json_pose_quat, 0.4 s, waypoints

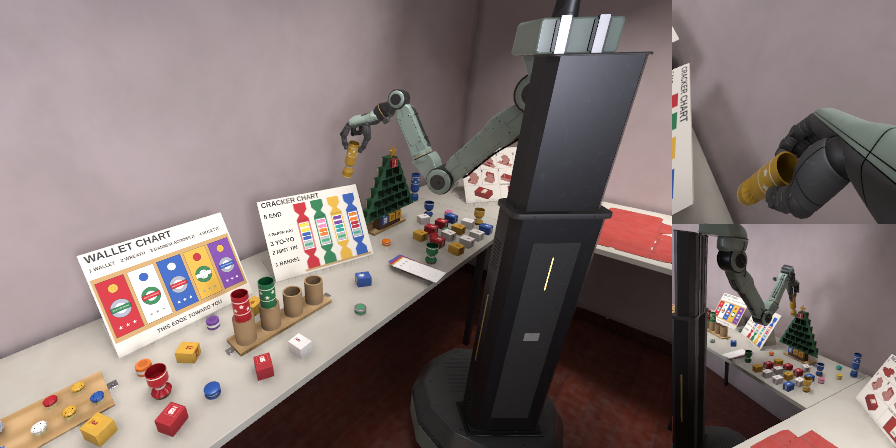R 423 540 407, 21 22 -95, 26 93 27, 40, tips 19 25 148, 31 83 150, 9 84 150, -14 52 67. Base. Camera -1038 575 727, 91 3 -42, 2 -100 -2
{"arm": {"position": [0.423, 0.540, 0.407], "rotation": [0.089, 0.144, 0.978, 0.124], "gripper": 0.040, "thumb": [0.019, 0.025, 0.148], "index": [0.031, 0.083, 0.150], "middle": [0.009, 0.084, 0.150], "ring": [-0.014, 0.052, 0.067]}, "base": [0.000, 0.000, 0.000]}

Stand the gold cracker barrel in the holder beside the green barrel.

{"arm": {"position": [0.289, 0.603, 0.430], "rotation": [0.022, 0.097, 0.984, 0.147], "gripper": 0.025, "thumb": [0.020, 0.036, 0.147], "index": [0.030, 0.077, 0.149], "middle": [0.008, 0.079, 0.149]}}
